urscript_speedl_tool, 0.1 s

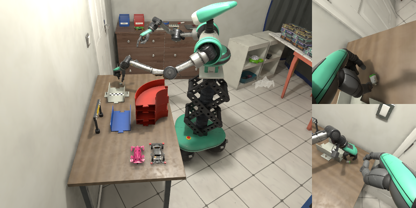R -80 650 1668, 1 94 -35, -97 -8 -22, 0, tips 33 78 95, 29 109 121, 5 41 64, -10 37 59, -22 37 55. L -273 874 1519, -9 99 -7, 64 1 -77, 21, tips 15 -21 124, 15 -72 126, 7 -43 74, -10 -40 66, -21 -39 60. Base. Camera 1763, 1 59 80, 100 -2 0

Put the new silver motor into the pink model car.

speedl(in_tool([0.000, 0.000, 0.000, 0.00, 0.00, 0.00]), a=5) # right
rq_move(255) # right
set_thumb([0.000, 0.000, 0.000]) # right
set_index([0.000, 0.000, 0.000]) # right
set_middle([0.000, 0.000, 0.000]) # right
set_ring([0.000, 0.000, 0.000]) # right
set_little([0.000, 0.000, 0.000]) # right
speedl(in_tool([0.016, 0.020, 0.079, 0.02, 0.00, 0.15]), a=5) # left
rq_move(199) # left
set_thumb([0.000, 0.000, 0.000]) # left
set_index([0.000, 0.000, 0.000]) # left
set_middle([0.000, 0.000, 0.000]) # left
set_ring([0.000, 0.000, 0.000]) # left
set_little([0.000, 0.000, 0.000]) # left
set_base([0.000, 0.000, 0.00])
